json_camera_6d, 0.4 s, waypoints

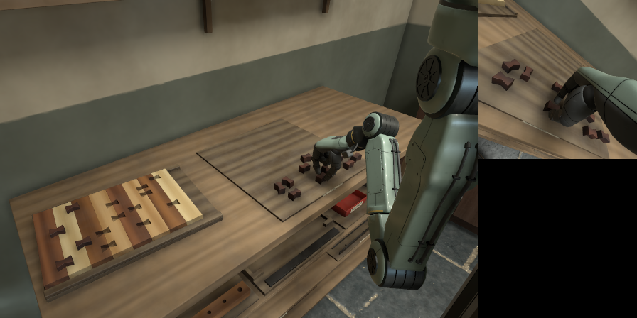R 279 45 1011, -3 80 59, -57 -50 65, 8, tips 20 37 149, 21 76 150, 8 52 89, -13 49 80. Base. Camera 649, 0 -83 -56
{"arm": {"position": [0.279, 0.045, 1.011], "rotation": [-0.821, 0.321, -0.472, -0.570, -0.502, 0.651], "gripper": 0.008, "thumb": [0.020, 0.037, 0.149], "index": [0.021, 0.076, 0.150], "middle": [0.008, 0.052, 0.089], "ring": [-0.013, 0.049, 0.080]}, "base": [0.000, 0.000, 0.000]}

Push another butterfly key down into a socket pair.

{"arm": {"position": [0.279, 0.051, 1.015], "rotation": [-0.819, 0.318, -0.478, -0.573, -0.493, 0.654], "gripper": 0.001, "thumb": [0.020, 0.043, 0.149], "index": [0.022, 0.072, 0.150], "middle": [0.008, 0.052, 0.089], "ring": [-0.013, 0.049, 0.079]}, "base": [0.001, 0.000, 0.000]}
